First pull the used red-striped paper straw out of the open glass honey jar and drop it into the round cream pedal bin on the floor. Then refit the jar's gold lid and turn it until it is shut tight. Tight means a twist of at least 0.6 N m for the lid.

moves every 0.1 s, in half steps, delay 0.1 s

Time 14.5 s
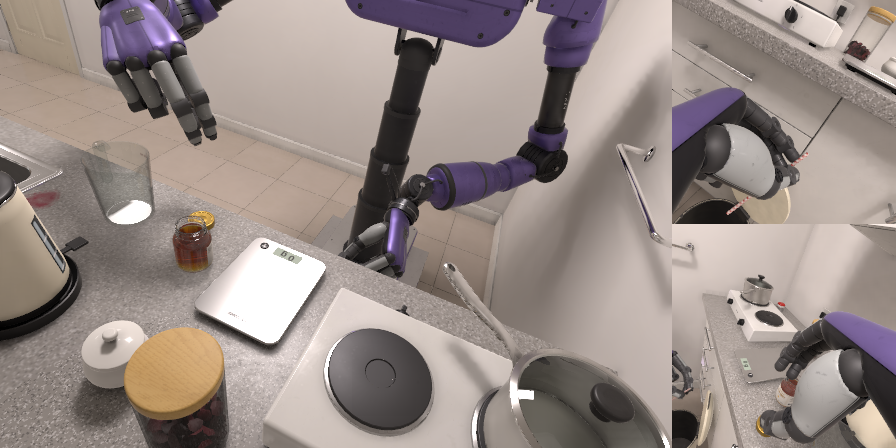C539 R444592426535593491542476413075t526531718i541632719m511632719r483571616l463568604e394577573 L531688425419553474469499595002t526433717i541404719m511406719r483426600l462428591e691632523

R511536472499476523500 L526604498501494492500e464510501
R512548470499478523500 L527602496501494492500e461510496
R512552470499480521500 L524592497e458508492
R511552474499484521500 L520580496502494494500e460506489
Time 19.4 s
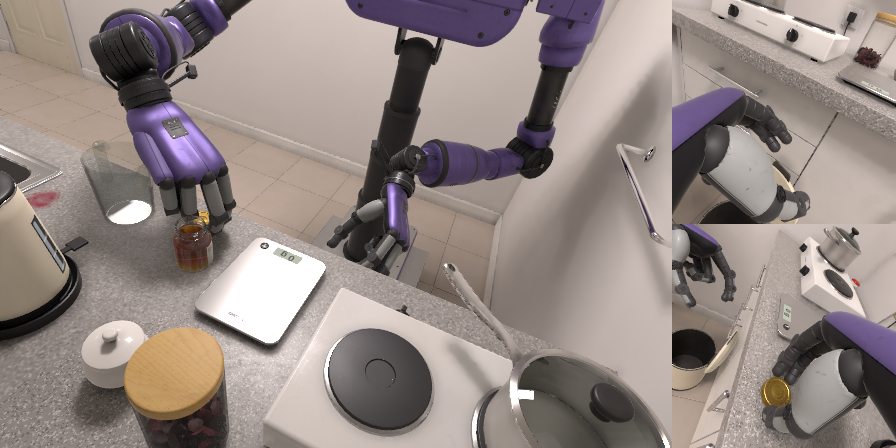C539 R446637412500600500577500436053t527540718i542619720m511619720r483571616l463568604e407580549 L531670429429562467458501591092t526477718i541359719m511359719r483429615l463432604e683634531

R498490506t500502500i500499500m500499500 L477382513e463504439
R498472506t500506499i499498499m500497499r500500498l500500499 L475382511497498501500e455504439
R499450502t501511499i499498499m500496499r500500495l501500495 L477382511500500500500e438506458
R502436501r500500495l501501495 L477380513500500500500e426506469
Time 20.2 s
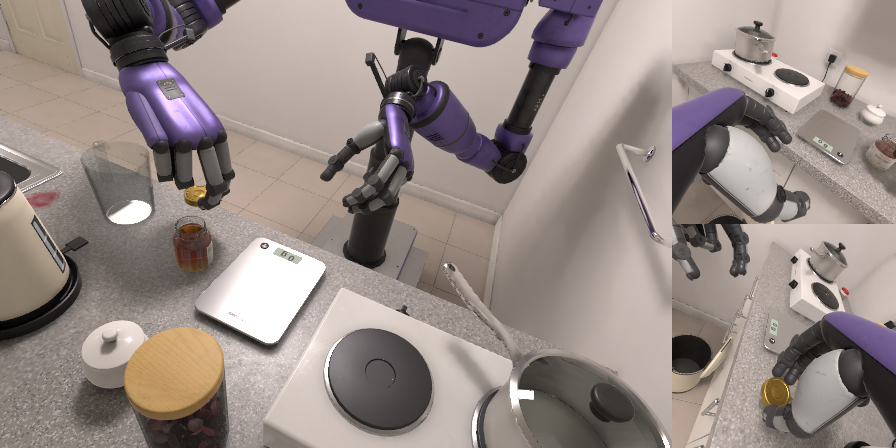C539 R446617412499600499577500436051t526541718i542617719m511619720r483571608l463570597e404574547 L521619432433564463453501588092t526477718i541359719m511359719r483429615l463432604e658636522

R494432498501512498500r499501495l500501496 L428436474499494497500e383476415
R489450496501516498500 L427460467501494498500e407464381
R485468495503522499500i500496499r499501495l500501496 L427476461501494498500e426454368
R481482494502526501500 L428488457501496496500e435448367
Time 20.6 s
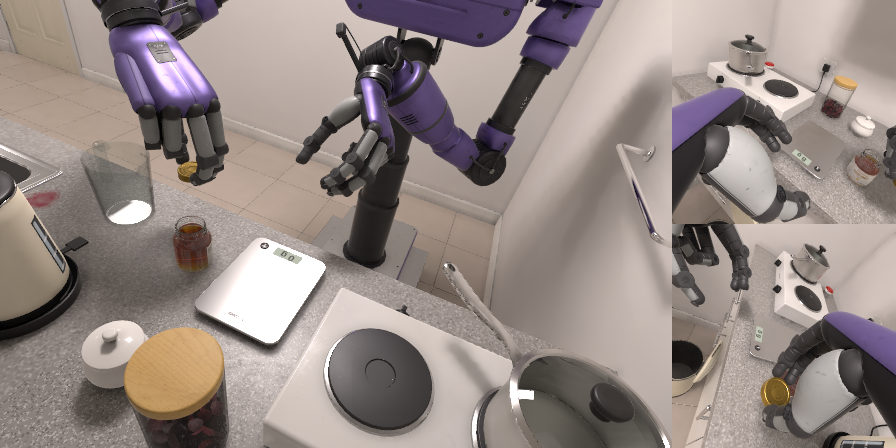C539 R444604412500600499570500428051t526541718i541617719m511618719r483571603l462571593e401569546 L505608425437565458447503585092t526477718i541359719m511359719r483429615l463432604e634632507

R480494496500528500500r500502497l500501497 L428498457501496496500e442440371
R479498493498530499500 L425506454501498496500e444432376
R477498492498532499500r500503498l500501499 L424510450503498497500e443424384
R478500495500532500500 L424512450504498495500e439416391
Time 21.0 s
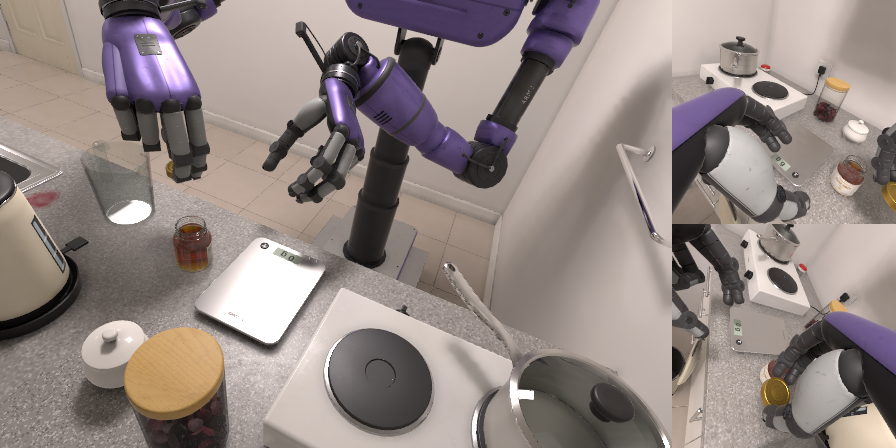C539 R439602409500600500550500414051t526541718i542617719m511618719r483573599l462572589e399568549 L489609415441567454442505581092t526477718i541359719m511359719r483429615l463432604e620619481

R479500493499532502500 L424510450504498495500e437408399
R481498494499530502500 L424512450506498496500e437404412
R485498495499524502500 L430514451506498496500e440404425
R494498498499512502500 L444522458e455416439
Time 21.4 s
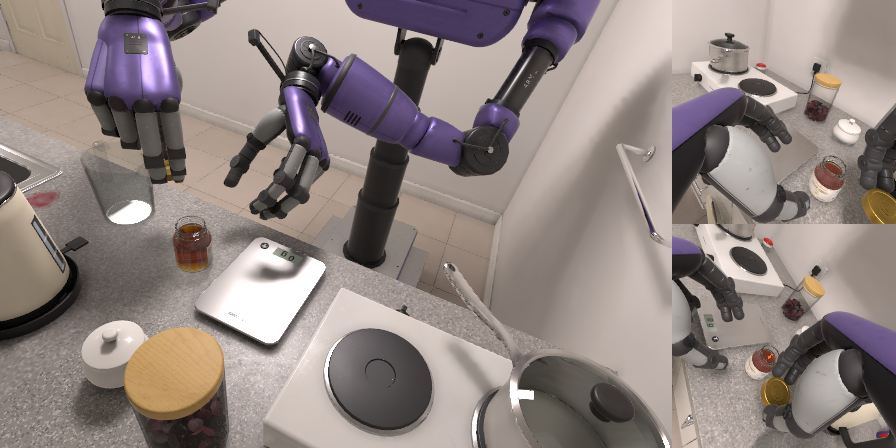C539 R434602407501600500527500404051t526541718i542617719m511618719r483575598l461573589e399569551 L471613403446568450437507577092t526477718i541359719m511359719r483429615l463432604e605601461

L459528465505504497500e472434451
L475526475e483450461
L484520484e493462470
L494510494e497478482
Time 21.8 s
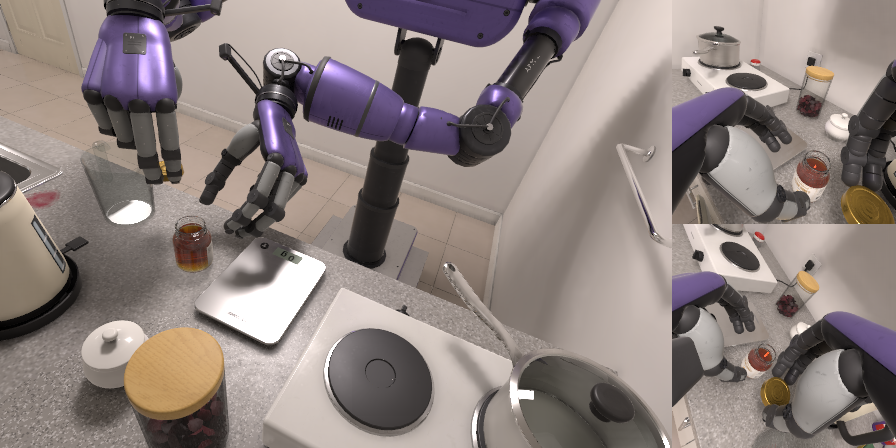C539 R434603407500600500524500403051t526541718i542617719m511618719r483575598l461573589e399570551 L463619396448569450436507576092t526477718i541359719m511359719r483429615l463432604e596586452

L500500500
hold
hold
L490510492t500499500e485482495
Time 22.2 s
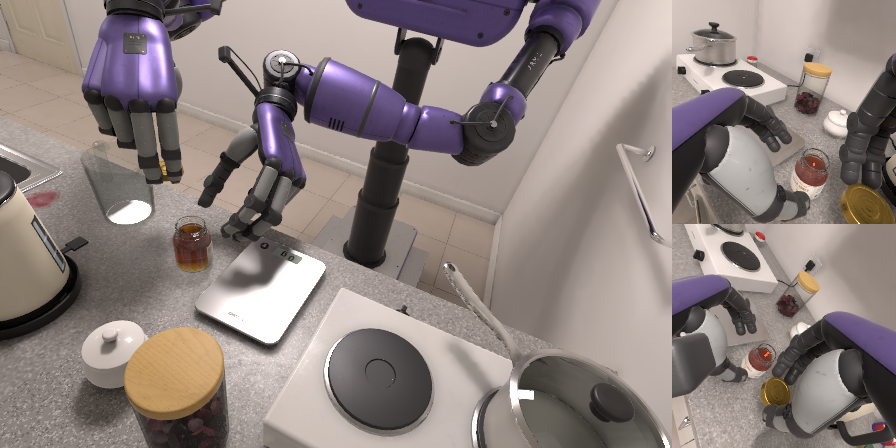C539 R434602407500600500524500403051t526541718i542617719m511618719r483575598l461573589e399570551 L462620395447570452437506578092t526477718i541359719m511359719r483429615l463432604e597584450

L480524485t500496500i500502500m500502500r500500499l500500499e474466489
L475530481t500498500r500501500l500500501e469462492
L475530481t500497500r500500499l500500499e468464496
L477528480t500501500r500500501l500500501e469474504
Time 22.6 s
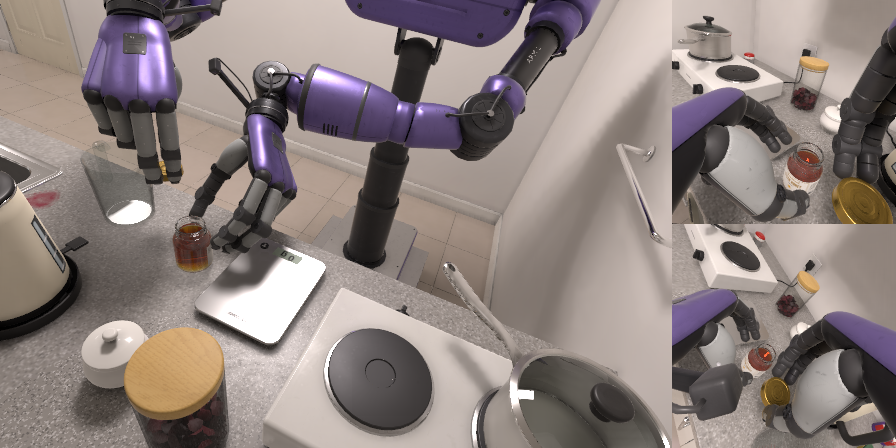C539 R434603407500600500524500403051t526541718i542617719m511618719r483575598l461573589e399570551 L457626391447570451437506577088t527475718i541361719m511361719r483430615l463432604e594579448

L479528480
L480524483
L485520489
L494510494
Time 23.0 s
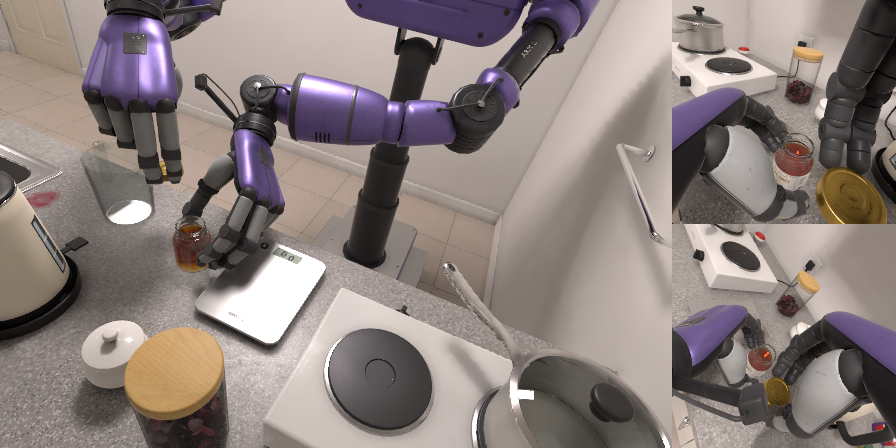C539 R434603407500600500524500403051t526541718i542617719m511618719r483575598l461573589e399570551 L452633386447570452437506578089t527475718i541361719m511361719r483430616l462432604e588576450

hold
hold
hold
hold
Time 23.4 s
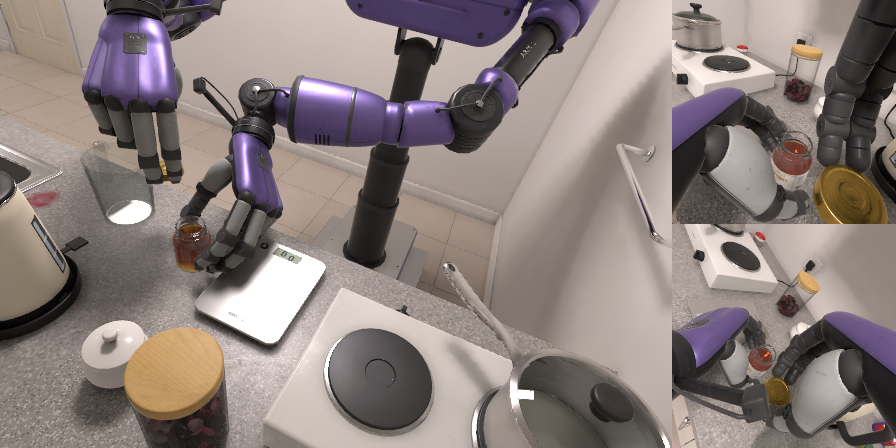C539 R434602407500600500524500403051t526541718i542617719m511618719r483575598l461573589e399570551 L452634386447570452438506578089t527475718i541361719m511361719r483430616l462432605e588576450

hold
Lt500495500i500505500m500505500
hold
Li500505500m500505500
Lt500496500i500505500m500505500
Lt500496500i500505500m500505500
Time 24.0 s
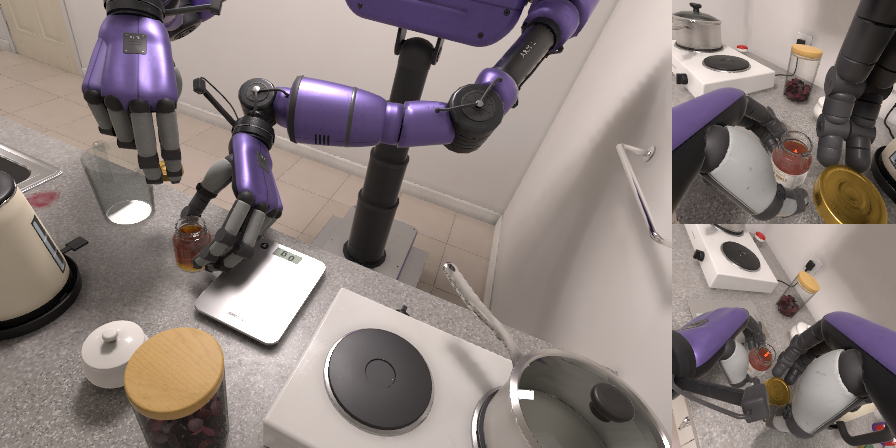C539 R434602407500600500524500403051t526541718i542617719m511618719r483575598l461573589e399570551 L452634386447570452438506578079t527471718i541366719m511366719r483430616l462432605e588576450

Li500505500m501505500
Lt499496500i500505500m501505500
Lt499496500i500501500m500505500
Lt500496500m500505500
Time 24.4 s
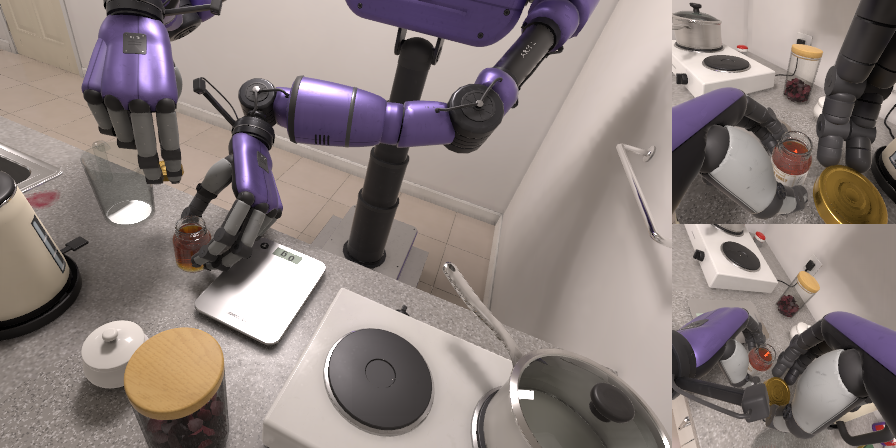C539 R434603407500600500524500403051t526541718i542617719m511618719r483575598l461573589e399570551 L452634386447570452437506578068t526466718i541371720m511372719r483430616l462432605e588576450

Lt500496500i500499500m500499500
Lt500496500
Lt501489498i500506499m500506498r500500498l501500498
Rt502509498r499501499 Lt502478496i499513498m499514497r500500495l501499495
Lt503468492i498518496m499519494r500500495
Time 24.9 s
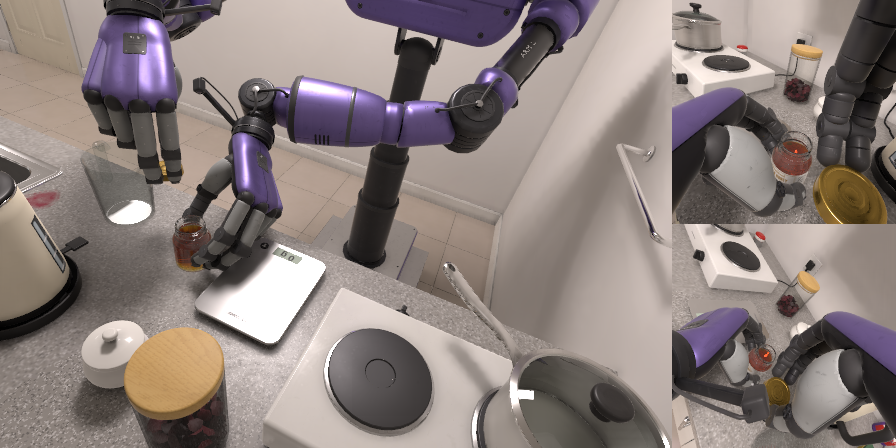C539 R434603407500600500524500403051t526541718i542617719m511618719r483575598l461573589e399570551 L452634386447570452438506578063t526462718i542372719m511374719r483430615l463432603e588576450

L501496503m499517495r500500495l501499496
Lt502467492i498517497m499518495r500500495l501499496
Lr500499495l501499496
Lr499499495l501499496
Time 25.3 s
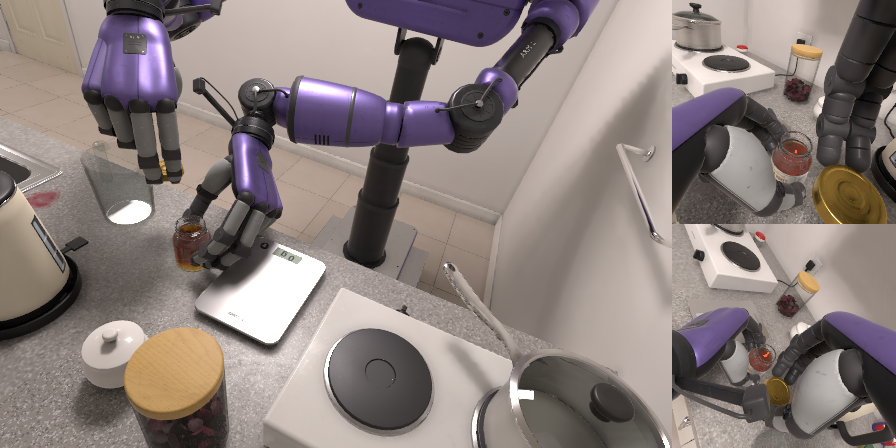C539 R434603407500600500524500403051t528541718i542617719m511618719r482575598l461573589e399570551 L452634386447570452438506578061t526462717i541374719m511375719r483430608l463430597e588576450

Lm500517495r499499495l500499496
hold
Lr500499495l500499496
L501496504
